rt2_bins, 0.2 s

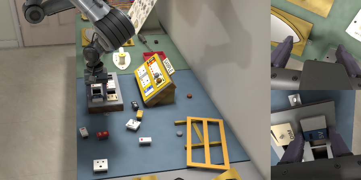R 171 -223 52, 0 0 -100, -100 6 0, 53. L 293 357 152, 10 14 -99, 14 -98 -12, 94. Base. Camera 80 -1340 789, 19 82 -54, 97 -23 0

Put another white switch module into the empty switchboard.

0 129 126 138 128 128 128 87 128 128 128 128 128 128 1 128 128 128
